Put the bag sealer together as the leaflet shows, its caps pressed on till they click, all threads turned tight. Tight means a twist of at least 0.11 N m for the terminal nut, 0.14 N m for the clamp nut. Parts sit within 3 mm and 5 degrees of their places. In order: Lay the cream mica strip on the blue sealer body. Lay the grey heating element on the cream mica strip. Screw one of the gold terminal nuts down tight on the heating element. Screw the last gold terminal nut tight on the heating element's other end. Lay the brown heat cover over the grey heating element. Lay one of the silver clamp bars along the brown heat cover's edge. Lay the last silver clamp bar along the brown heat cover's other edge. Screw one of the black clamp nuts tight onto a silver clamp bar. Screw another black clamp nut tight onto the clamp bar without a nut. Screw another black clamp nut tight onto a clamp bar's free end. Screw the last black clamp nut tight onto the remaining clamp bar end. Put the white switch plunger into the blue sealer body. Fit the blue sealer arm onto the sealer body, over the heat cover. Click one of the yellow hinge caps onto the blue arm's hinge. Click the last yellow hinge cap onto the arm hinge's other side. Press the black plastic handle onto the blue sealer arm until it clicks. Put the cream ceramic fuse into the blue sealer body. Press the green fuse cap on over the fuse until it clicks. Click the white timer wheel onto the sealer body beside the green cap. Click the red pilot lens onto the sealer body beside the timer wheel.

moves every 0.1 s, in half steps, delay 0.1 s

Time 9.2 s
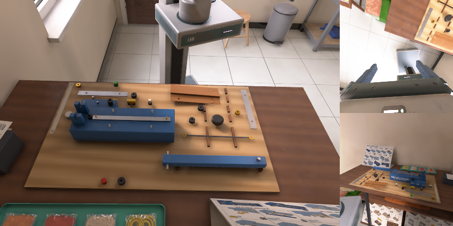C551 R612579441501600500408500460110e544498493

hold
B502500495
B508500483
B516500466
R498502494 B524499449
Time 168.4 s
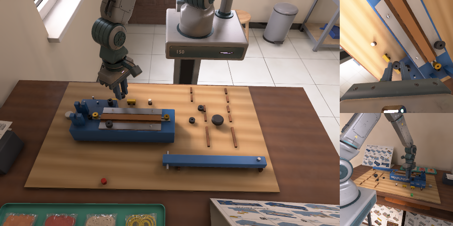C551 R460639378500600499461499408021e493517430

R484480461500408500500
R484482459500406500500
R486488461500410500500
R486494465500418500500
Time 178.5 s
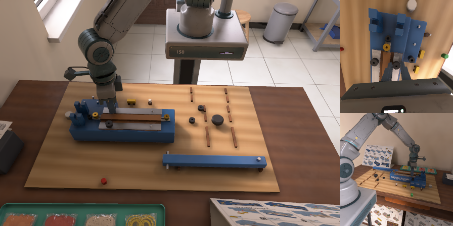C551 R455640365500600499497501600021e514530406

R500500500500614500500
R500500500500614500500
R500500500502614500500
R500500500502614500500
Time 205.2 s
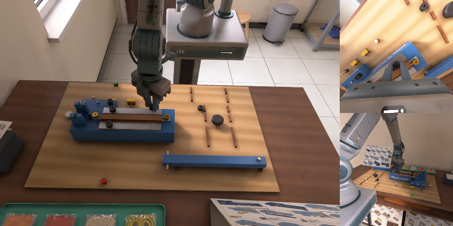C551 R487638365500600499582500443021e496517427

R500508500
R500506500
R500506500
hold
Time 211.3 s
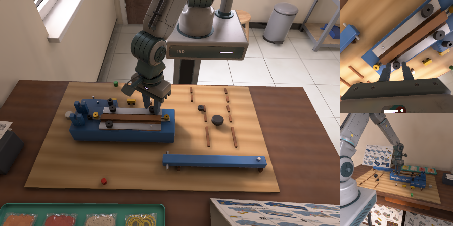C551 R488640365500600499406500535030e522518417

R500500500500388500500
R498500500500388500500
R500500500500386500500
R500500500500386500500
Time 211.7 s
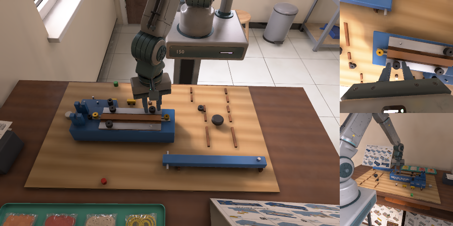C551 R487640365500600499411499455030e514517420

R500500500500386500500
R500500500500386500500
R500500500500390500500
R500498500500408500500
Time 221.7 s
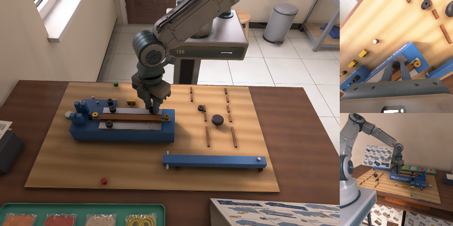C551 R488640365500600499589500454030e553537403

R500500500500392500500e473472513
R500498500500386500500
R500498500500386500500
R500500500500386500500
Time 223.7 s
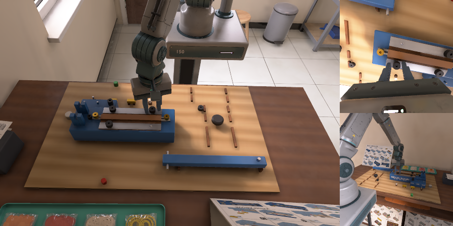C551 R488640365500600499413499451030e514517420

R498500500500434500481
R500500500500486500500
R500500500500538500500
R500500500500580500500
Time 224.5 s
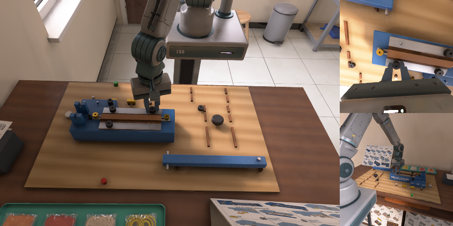C551 R487640365500600499400500492020e520518418

R502500500500614500500e545510482
R502500500500614500500
R502500500500614500500
R502500500500614500500
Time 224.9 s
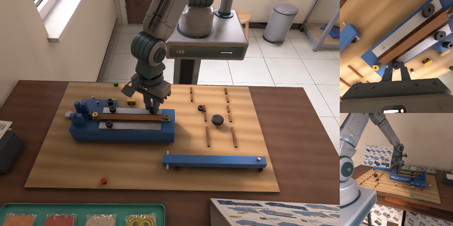C551 R487640365500600499428500569020e528521414

R502500500500616500500
R502500500500616500500
R502500500500614500500
R502500500500614500500
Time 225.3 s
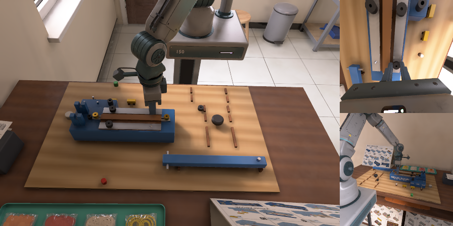C551 R487640365500600500503500600020e536524411

R502500500500614500500e545528482
R502500500500614500500
R502500500500616500500
R500500500500616500500
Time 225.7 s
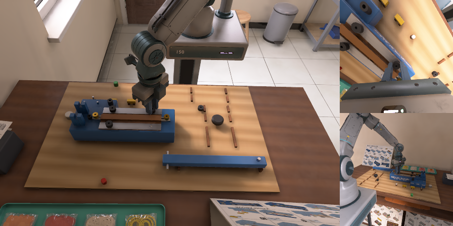C551 R487640365500600500576500565020e545530407

R500500500500614500500
R500500500500614500500
R500500500500612500500e539536482
R500500500500602500500
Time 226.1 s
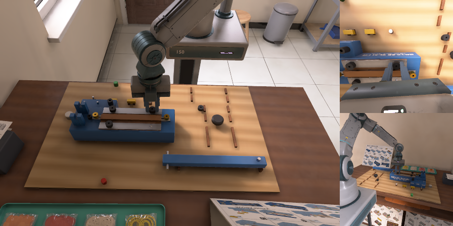C551 R488640365500600500599500487020e552537404

R500500500500584500500
R500500500500550500500
hold
hold
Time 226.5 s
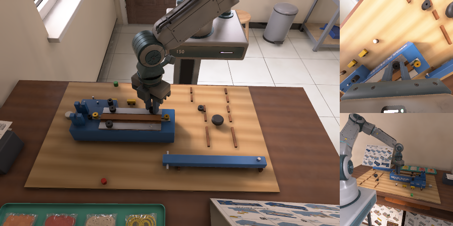C551 R488640365500600499581500441020e555540402

hold
R500500500500466500510
R500500500500432500500
R500500500500406500500
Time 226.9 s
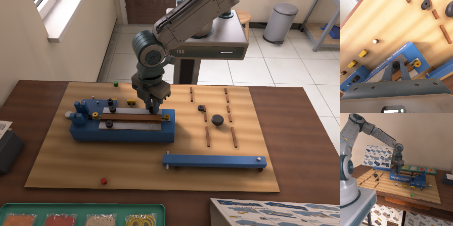C551 R488640365500600500589500455030e553538403

R500498500500394500500
R500498500500386500500e471470515
R500500500500384500500
R500500500500384500500
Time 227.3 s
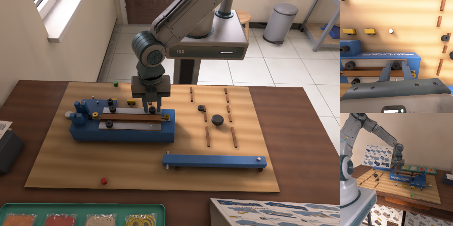C551 R488640365500600500595500530030e547532406

R500500500500386500500
R500500500500386500500
R500500500500386500500
R500498500500386500500
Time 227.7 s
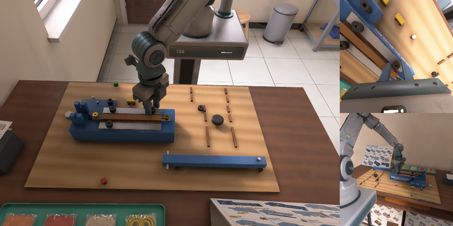C551 R488640365499600500541501591030e538525410

R500498500500386500500e465482516
R500500500500384500500
R500500502500384500500
R500498500500386500500
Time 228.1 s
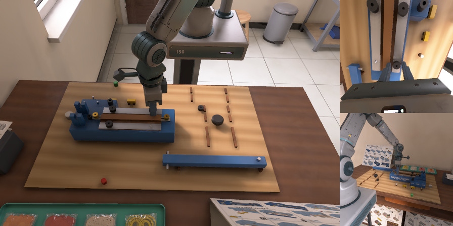C551 R488640365499600499460500592030e530521413

R500500500502386500500
R500500500502386500500
R500500500500386500500
R500500500500386498500
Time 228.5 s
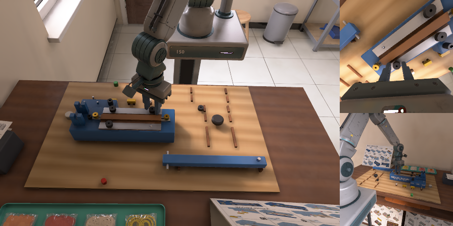C551 R488640365499600500405499532030e522519417

R500500500500384500500e467494512
R500500500500384500500
R500500502500388500500
R498498500500408500500
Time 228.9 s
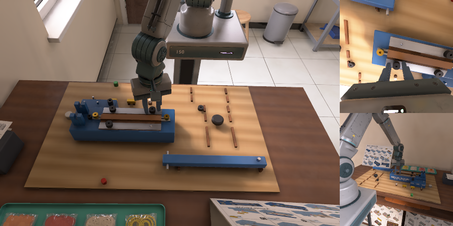C551 R488640365500600499413499451030e514518419

R500500500500434500481
R502500500500484500500
R500500500500534500500
R500500500500574500500
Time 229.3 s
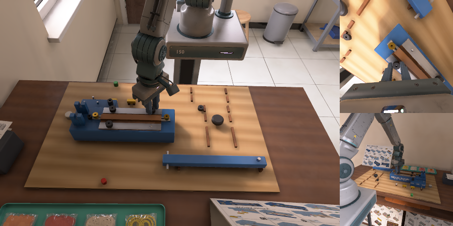C551 R488640365500600499433499426020e513517420

R500500500500596500500
R500500500500604500500
R500500500500604500500
R500500500500604500500e541508484
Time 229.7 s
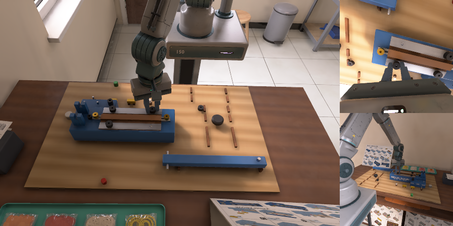C551 R487640365500600499401500485020e519518418

R502500500500606500500
R502500500500606500500
R502500500500604500500
R502500500500604500500
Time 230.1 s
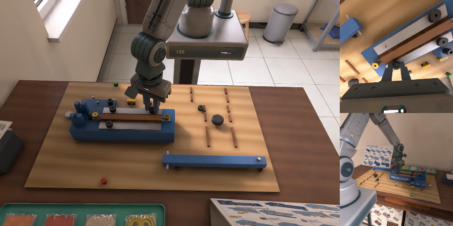C551 R487640365500600499419500558020e527520415

R502500500500604500500
R502500500500604500500
R502500500500602500500
R502500500500592500500
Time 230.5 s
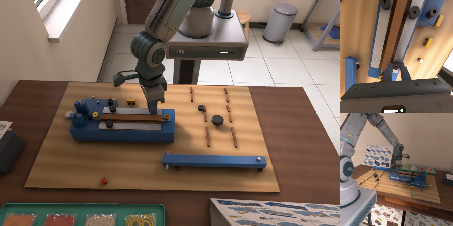C551 R487640365499600499481500598020e534523412

R502500500500580500500e533516486
R502500500500564500500
R502500500500554500500
R502500498500548500500
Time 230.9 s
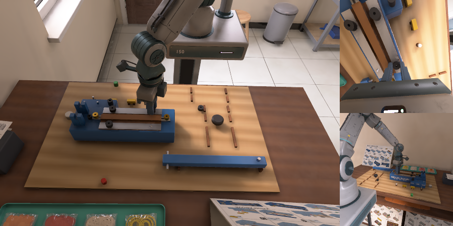C551 R487640365499600500534500594020e540526409

R502500498500546500500
R502500498498546500500
R502500498498548500500
R502500498500548500500
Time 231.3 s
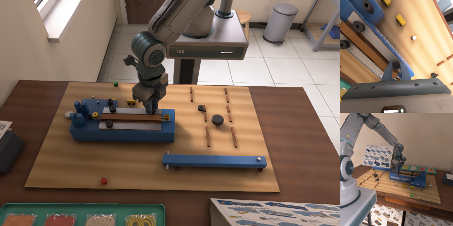C551 R487640365499600500565501576020e543528408

R502500498500546500500
R502500498500546500500
R502500498498548500500e518516493
R502500498498548500500
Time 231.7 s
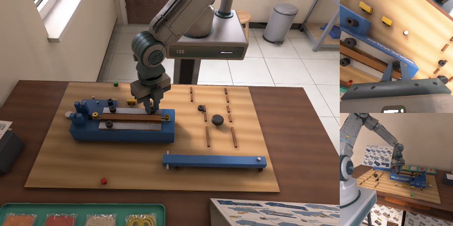C551 R487640365500600500587500550020e546531406

R502500498500546500500
R502498498500534500500
R500498498500522500500
R500498498500516500500
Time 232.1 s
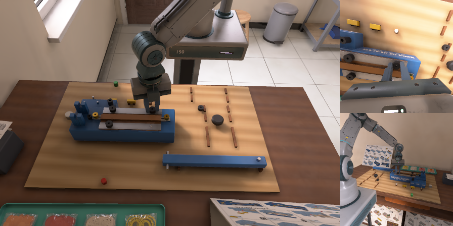C551 R487640365500600500597500523020e549533405

R500498498498516500500
R500498498498516500500
R500498498500516500500
R500500500500496500500
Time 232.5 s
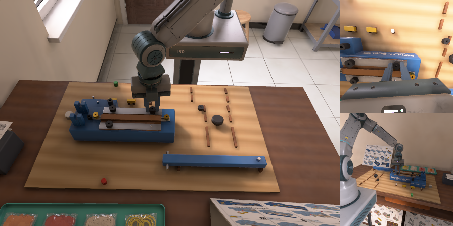C551 R487640365500600500599500512020e550534405

hold
hold
hold
hold
R500500500500508500500
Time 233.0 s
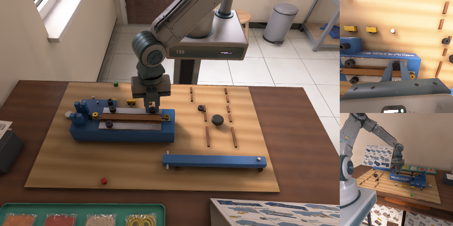C551 R487640365500600499599501515020e549534405

R500500500500516500510
R500500500500516500500
hold
hold
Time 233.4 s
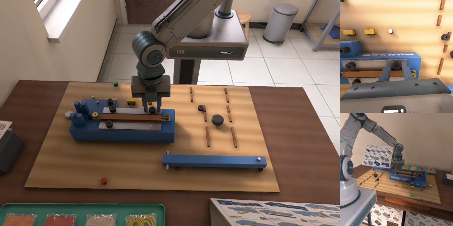C551 R488640365500600499600500507030e550534405

R500496500
R500480502
R502464502500496500500
R504464502500486500500
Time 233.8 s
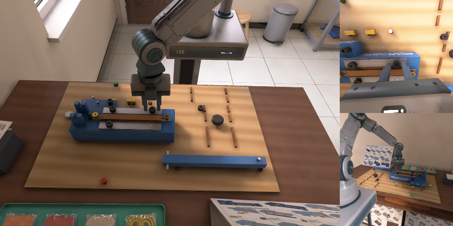C551 R488637365500600499600500508030e550532407

R508476502502472500506
R516488507504450500500
R524496511504428500500
R525498513502414502500
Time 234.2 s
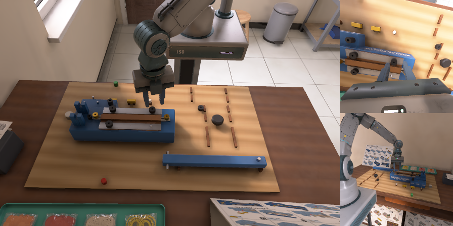C551 R491633367499600501591500541036e550527411

R528500511502410502500e499472528
R529500511504408502500
R529502511504406502500
R527506513502406504500
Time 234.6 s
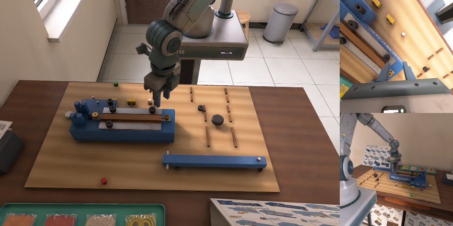C551 R497633369496600502546500589036e549521417

R527510513502406504500
R529512511502406504500
R528512509500408504500
R528512511498408502500
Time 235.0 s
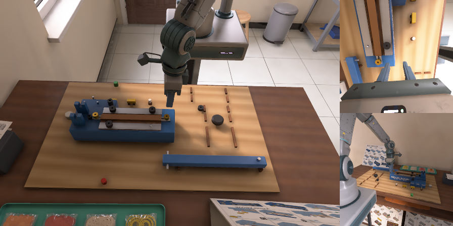C551 R503636371492600498479500598036e545516423

R529512511500406502500
R530512509498406504500
R532512509498408504500
R531510511498408502500
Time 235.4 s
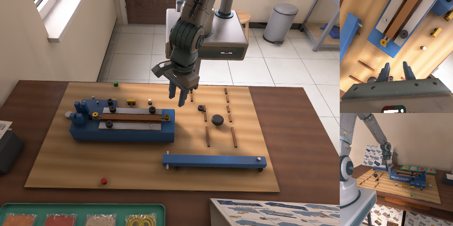C551 R509639374493599491422500563036e538511427

R531510511498406500500
R532512509496406500500
R531512511496406500500
R533512512496408500500
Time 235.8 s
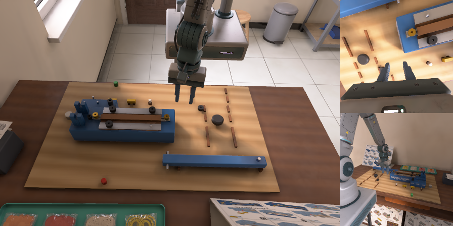C551 R516641376500599487400500499036e529509430

R533512512496408500500
R533512514496406498500
R531512513498406498500
R531512513498406496500e458508494
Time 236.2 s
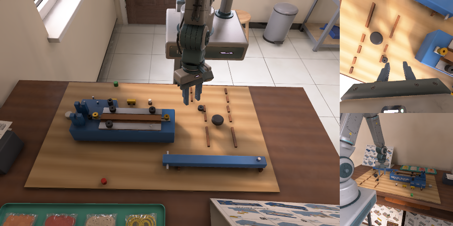C551 R522644379509599487423499437036e519509431

R533512514498408496500e462510490
R531512515498410496500
R527512515498416496500
R522514511498436496500
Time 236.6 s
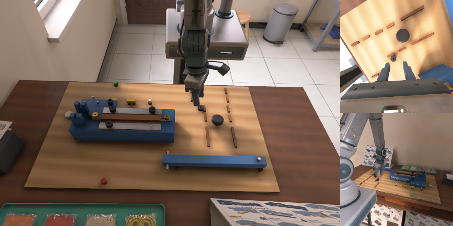C551 R529646382517598495477499403036e511512428

R516520507500456498500
R508532504500478500500
R504540502500492500500
R500528502
